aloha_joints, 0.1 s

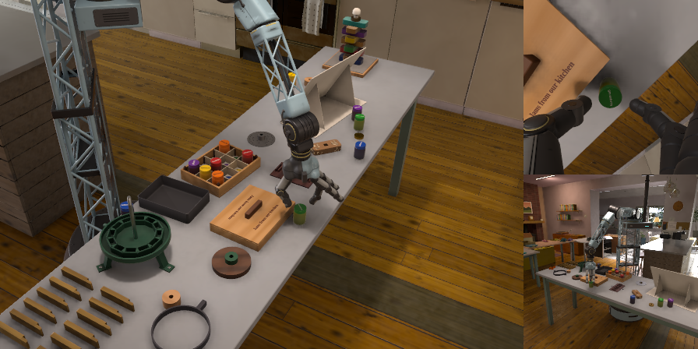R joints 38 85 -16 64 33 34 -63, 610 -578 94, 5 0 -100, 100 -7 5, 57, tips 0 -41 176, 30 124 157, 0 39 178, -30 124 157. Torso joints 861. Base. Camera 184 -1881 1194, 18 79 -59, 98 -21 1
[0.667, 1.480, -0.282, 1.110, 0.577, 0.594, -1.101, 0.37, 0.000, -0.041, 0.176, 0.030, 0.124, 0.157, 0.000, 0.039, 0.178, -0.030, 0.124, 0.157, 0.861, 0.000, 0.000, 0.000]

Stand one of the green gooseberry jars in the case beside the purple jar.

[0.668, 1.476, -0.278, 1.118, 0.579, 0.583, -1.106, 0.38, 0.000, -0.041, 0.176, 0.030, 0.124, 0.157, 0.000, 0.039, 0.178, -0.030, 0.125, 0.157, 0.861, 0.000, 0.000, 0.000]
